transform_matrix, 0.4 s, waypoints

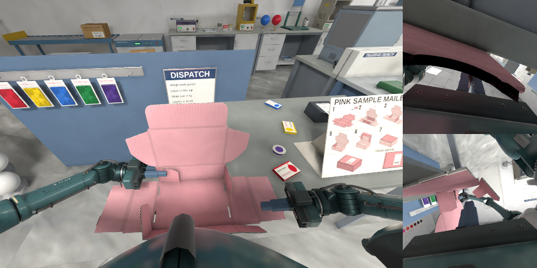R 279 -219 856, 13 95 -27, -99 14 1, 0. L 432 92 858, -7 -100 -4, 99 -6 -9, 7. Base. Head -6 42. Camera 112 -9 1317, 74 -8 -67, -11 -99 0
right matrix: -0.047 -0.990 0.132 0.279 -0.268 0.139 0.953 -0.219 -0.962 0.010 -0.272 0.856; gripper: 0.000
left matrix: -0.092 0.993 -0.068 0.432 0.050 -0.063 -0.997 0.092 -0.995 -0.095 -0.044 0.858; gripper: 0.007
base: 0.000 0.000 0.000
head: -0.106 0.734

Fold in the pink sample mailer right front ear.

right matrix: -0.022 -0.999 0.045 0.205 -0.258 0.049 0.965 -0.212 -0.966 0.009 -0.259 0.826
left matrix: -0.089 0.994 -0.063 0.432 0.063 -0.057 -0.996 0.092 -0.994 -0.092 -0.058 0.854; gripper: 0.004
